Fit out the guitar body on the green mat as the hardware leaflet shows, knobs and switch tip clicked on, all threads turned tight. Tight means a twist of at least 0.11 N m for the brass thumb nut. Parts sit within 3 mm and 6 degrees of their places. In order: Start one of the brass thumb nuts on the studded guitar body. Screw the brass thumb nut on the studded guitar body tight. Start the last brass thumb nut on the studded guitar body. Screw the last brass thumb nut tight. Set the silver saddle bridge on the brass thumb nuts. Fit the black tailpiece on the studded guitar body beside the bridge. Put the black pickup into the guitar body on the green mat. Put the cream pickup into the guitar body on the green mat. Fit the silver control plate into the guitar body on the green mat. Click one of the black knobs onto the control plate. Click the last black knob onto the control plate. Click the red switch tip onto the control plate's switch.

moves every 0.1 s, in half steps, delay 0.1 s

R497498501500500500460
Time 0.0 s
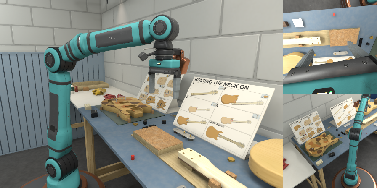C512 R515533419500600500436500577110

R504502500500496500460
R518510498500490500460
R545528494500476500464
R575546491500462500500
R598562487500450500500
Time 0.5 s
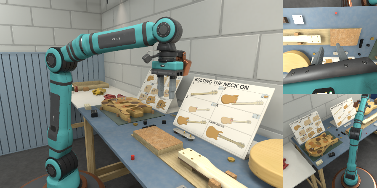C512 R519536419500600500430500572040

R608570487501444498500
R610574487501442498500
R610576487501440498500
R610578487498440499500
R611582485498440499500
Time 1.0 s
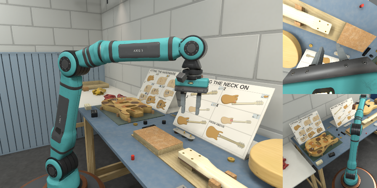C512 R542551416500600500407500538040

R608584487500440500500
R606586488501440498500
R603590489501442498500
R601592488501442498500
R593590487500446500500
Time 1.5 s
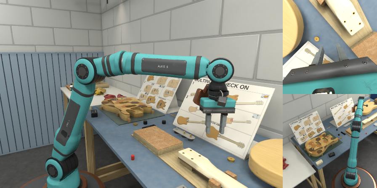C512 R565570413500600500400500496040

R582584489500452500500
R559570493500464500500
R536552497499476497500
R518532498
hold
